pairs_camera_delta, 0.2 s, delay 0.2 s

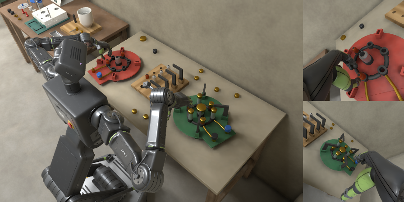R 112 42 1179, 6 64 76, 72 -55 41, 96, tips 15 -12 123, 21 106 124, 4 106 125, -13 107 122, -28 104 102. L -304 -303 1796, 8 65 76, -68 59 -43, 29, tips 15 -25 124, 24 -69 126, 7 -69 125, -10 -39 65, -22 -39 59. Base. Camera 2082, -6 -65 -76

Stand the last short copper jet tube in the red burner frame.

R: position x=+0 y=+0 z=+0 rotation rx=+0.0 ry=-0.1 rz=+0.1 | L: position x=+72 y=-2 z=-56 rotation rx=+0.1 ry=+3.4 rz=+4.2 grip=-1 thumb thumb_x=+0 thumb_y=+1 thumb_z=+0 index index_x=+0 index_y=+0 index_z=+0 middle middle_x=+0 middle_y=+0 middle_z=+0 ring ring_x=+0 ring_y=-1 ring_z=+1 little little_x=+0 little_y=+0 little_z=-1 | base forward=+0 left=+0 turn_left=+0.0
